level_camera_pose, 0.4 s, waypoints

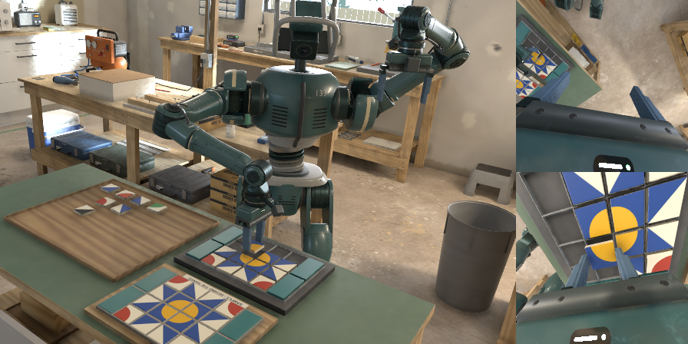R 35 697 1226, 0 100 0, -58 0 -81, 47. L 415 292 1353, 0 100 -1, 100 0 5, 110. Base. Camera 750, 3 37 93, 100 -7 0
R509674556500600500442500419047 L604573588500600499600500505110 B500500500

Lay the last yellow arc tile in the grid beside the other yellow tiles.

R509675556500600500442500418042
